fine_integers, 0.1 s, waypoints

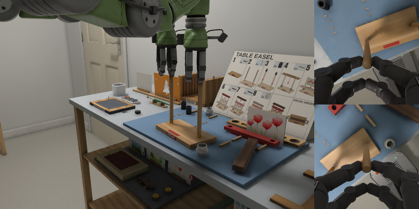R 506 -46 225, 0 0 -100, -66 -75 0, 8, tips 18 -12 146, 18 13 146, -18 6 143, -18 -6 143. L 524 109 225, 0 0 -100, -47 -88 0, 8, tips 19 13 146, 18 -12 146, -18 -7 143, -18 4 143. Base. Camera -61 -593 381, 58 76 -29, 79 -62 -2
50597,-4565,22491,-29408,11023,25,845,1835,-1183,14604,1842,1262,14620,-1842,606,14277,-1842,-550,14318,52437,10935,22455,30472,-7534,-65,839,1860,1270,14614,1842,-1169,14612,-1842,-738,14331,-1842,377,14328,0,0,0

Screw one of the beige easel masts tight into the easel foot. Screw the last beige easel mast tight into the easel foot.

51294,-4098,22487,-26252,17239,42,0,1837,113,14008,1842,-648,13739,-1842,-407,13795,-1842,532,13826,52984,11509,22389,28065,-14072,-83,0,1854,-54,14047,1842,686,13745,-1842,428,13761,-1842,-798,13684,-13,0,1
